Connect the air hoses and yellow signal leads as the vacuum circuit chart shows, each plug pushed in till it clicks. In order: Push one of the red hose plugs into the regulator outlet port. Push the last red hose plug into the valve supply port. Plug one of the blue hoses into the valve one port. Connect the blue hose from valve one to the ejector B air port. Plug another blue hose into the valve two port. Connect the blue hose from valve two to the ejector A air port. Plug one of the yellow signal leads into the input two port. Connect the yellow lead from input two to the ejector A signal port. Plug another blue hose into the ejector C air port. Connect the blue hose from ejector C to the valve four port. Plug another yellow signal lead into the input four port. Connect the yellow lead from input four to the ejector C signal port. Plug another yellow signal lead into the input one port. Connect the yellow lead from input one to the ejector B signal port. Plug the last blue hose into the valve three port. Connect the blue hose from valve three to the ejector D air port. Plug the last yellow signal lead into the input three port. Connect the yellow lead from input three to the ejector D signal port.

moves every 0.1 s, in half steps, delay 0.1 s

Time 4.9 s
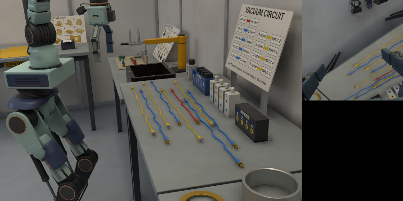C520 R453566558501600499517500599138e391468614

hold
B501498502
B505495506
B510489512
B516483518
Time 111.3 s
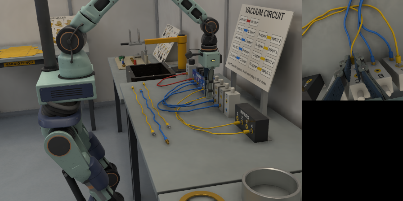C520 R554619594500600500481500598011e485494592

hold
hold
hold
R508502502
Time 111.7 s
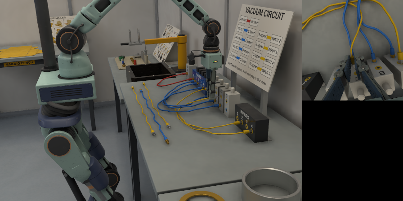C520 R556620594501600500481500598011e486495592

R516502503
R518500504
R516498503
R516498503500500498500
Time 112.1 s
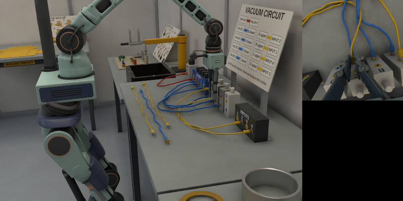C520 R558620595501600500481500598011e488497592

R520498504501500496500
R523496505502500492500
R527494506
R527494506502498492500
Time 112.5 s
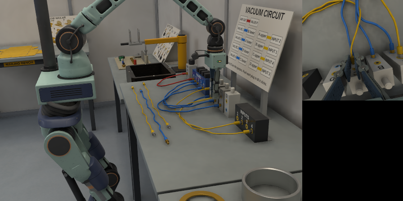C520 R560620595501600500481500598011e488498592

R521494505
R508498502499500496500
R498500502498500502500
R496500499500500502500
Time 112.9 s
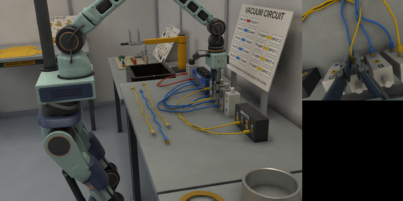C520 R561620595502600500481500598011e489499592

hold
hold
R498500502500500502512
hold
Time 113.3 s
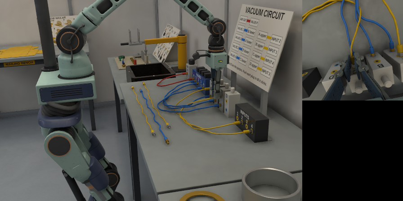C520 R561620595501600500481500598011e489499593

hold
hold
R497484497500502500500
R489454495500504500500
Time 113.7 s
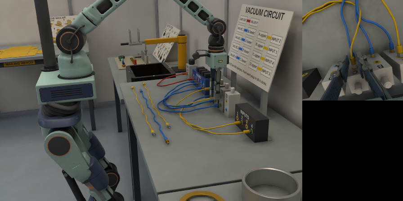C520 R561620596500600500481500598023e489499593

R468438487500522498500
R439442472500552500500
R419462460500572500500
R410480452500580500500
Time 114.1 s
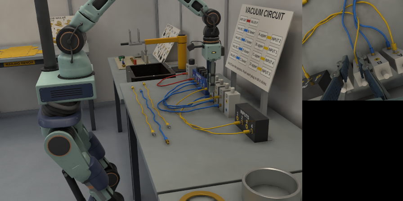C520 R553609592501600500500500600023e480489592

R409496447500580502527
R410504443502578502500
R410512441502578502500
R411516440500578502500
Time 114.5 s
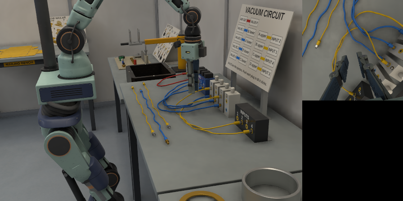C520 R534607581502600500556499583032e468479592

R414522442500576502500
R417528441500578502500
R432532448500566502500
R451536463498546502500
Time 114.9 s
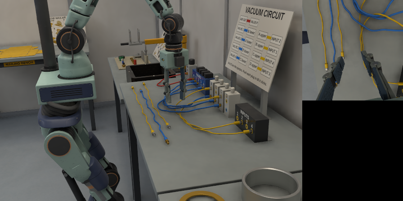C520 R513613566502600500595498530050e462475589

R472528478498524502500
R490514492500508502500
R498502500500502500500
hold
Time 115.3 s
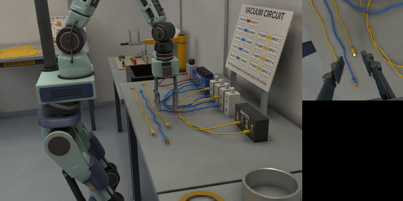C520 R508617562501600500599499514050e463476588

hold
R502514502500496500473
R501528504500494500500
R501540506500494500500
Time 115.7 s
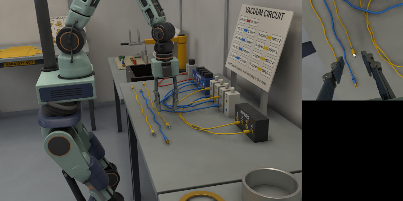C520 R508619562501600500599499516046e466478588

R499546506500492500500
R499542504
R500534500500496500500
R502530500
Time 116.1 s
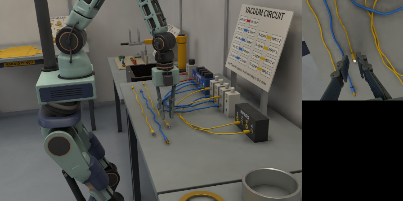C520 R508628563501600500598499520023e472482586

R500530500
R500526500
R500516500
R500508500
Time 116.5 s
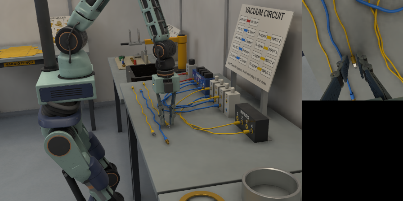C520 R508634563501600500598499521023e476485584

hold
hold
R500500500500500500490
R500500500500500500490
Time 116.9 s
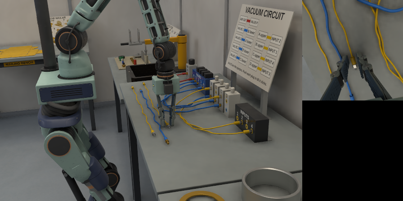C520 R508635563501600500598499521021e476486584

R500500500500500500479
hold
hold
hold
